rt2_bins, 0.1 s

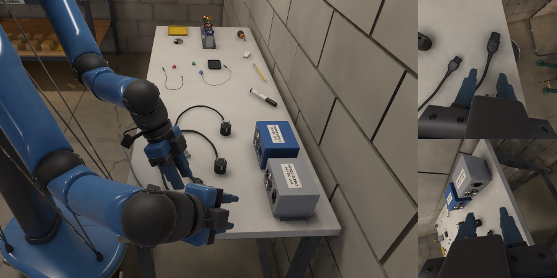R 584 -471 152, 59 51 -63, -20 -66 -72, 42. L 494 -324 91, 37 -23 -90, -42 -91 6, 36. Camera 504 -843 646, 8 77 -64, 100 -6 4

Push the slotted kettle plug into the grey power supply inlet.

0 128 128 122 128 128 128 140 128 128 122 128 128 128 155
